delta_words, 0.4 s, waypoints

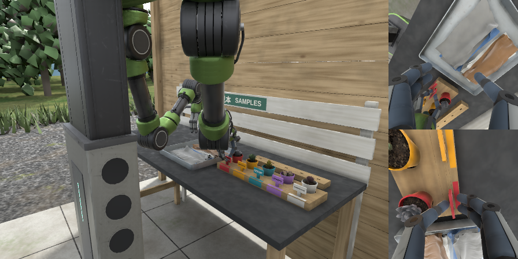R 159 447 1177, -3 100 -2, -83 -3 -56, 14, tips 0 -16 145, 12 15 147, -12 15 147. L 12 328 1310, 1 100 0, 32 0 95, 79, tips 0 49 145, 12 -47 147, -12 -48 147. Base. Camera 1320, 0 25 97, 100 1 0

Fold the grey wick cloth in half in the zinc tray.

R left 3 up 27 near 2 close 1t500501500i500500500m500499500 L right 0 open 1t500500500i500500500m500500500 B500500500
